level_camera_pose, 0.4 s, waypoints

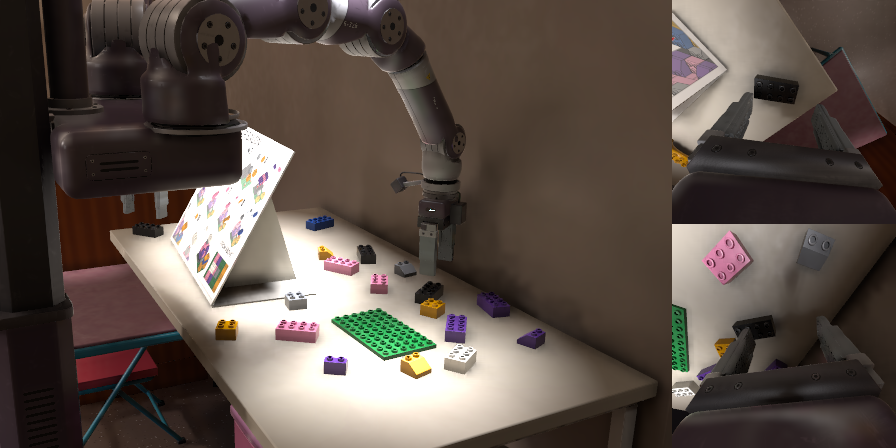R 193 425 1278, 1 100 0, 46 0 89, 87. L -431 427 1622, 0 100 1, -91 0 42, 83. Base. Camera 481, 0 27 96, 100 -2 0
R548606570501600500546500589087 L392607655500600501409500542083 B500500500

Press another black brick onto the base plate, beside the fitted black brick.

R546606564501600500546500589075 L392607656
